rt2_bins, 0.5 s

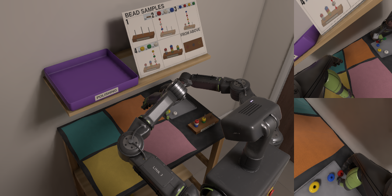R 669 -335 23, 0 1 -100, 99 10 0, 13, tips 15 26 124, 15 66 125, 6 44 74, -10 40 66, -21 39 60. L 488 -62 234, 0 0 -100, -100 0 0, 96, tips 15 12 123, 21 -106 124, 4 -106 125, -13 -107 122, -28 -104 102. Base. Camera -127 656 1119, 53 -55 -65, -71 -70 2

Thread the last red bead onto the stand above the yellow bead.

0 128 128 128 128 128 128 237 128 130 128 128 125 128 128 128 128 128 128 128 128 128 128 128 128 128 128 128 128 0 128 128 128 128 128 128 128 128 128 128 128 128 128 128 128 128 128 128
